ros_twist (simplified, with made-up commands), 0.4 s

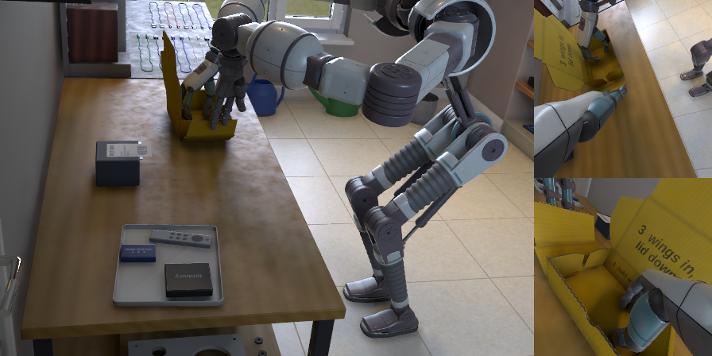R 734 -120 783, 0 -1 -100, 91 42 0, 42, tips 21 27 153, 30 89 155, 6 90 155. L 677 252 910, -15 53 -84, -23 80 55, 36, tips 75 -127 92, 38 -177 120, 6 -189 126. Base. Camera 1028 1817 1633, -24 -85 -48, -97 22 9

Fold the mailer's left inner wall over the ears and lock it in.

right_twist: {linear: {x: 0.000, y: 0.000, z: 0.000}, angular: {x: 0.00, y: 0.00, z: 0.00}}
right_gripper: {position: 0.042}
right_thumb: {thumb_x: 0.000, thumb_y: 0.000, thumb_z: 0.000}
right_index: {index_x: 0.000, index_y: 0.000, index_z: 0.000}
right_middle: {middle_x: 0.000, middle_y: 0.000, middle_z: 0.000}
left_twist: {linear: {x: 0.011, y: -0.183, z: 0.087}, angular: {x: 0.00, y: 0.00, z: 0.00}}
left_gripper: {position: 0.036}
left_thumb: {thumb_x: -0.004, thumb_y: -0.002, thumb_z: 0.000}
left_index: {index_x: 0.001, index_y: -0.001, index_z: -0.004}
left_middle: {middle_x: 0.000, middle_y: 0.000, middle_z: 0.000}
cmd_vel: {linear: {x: 0.000, y: 0.000}, angular: {z: 0.000}}
